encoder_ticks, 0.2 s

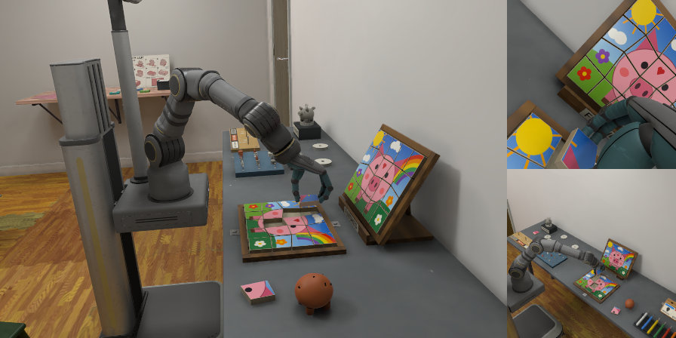R joints 48 32 -10 75 40 54 -66, 440 -384 52, 0 1 -100, 99 -13 0, 38, tips 13 10 105, 20 60 105, 6 61 105. Torso joints 349. Base. Camera 258 -1199 420, 6 94 -33, 100 -8 -5
2593,2410,1938,2899,2508,2667,1298,38,13,10,105,20,60,105,6,61,105,349,0,0,2048

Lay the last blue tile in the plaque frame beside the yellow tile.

2606,2427,1948,2902,2520,2661,1263,23,14,22,103,19,55,104,5,55,103,349,0,0,2048
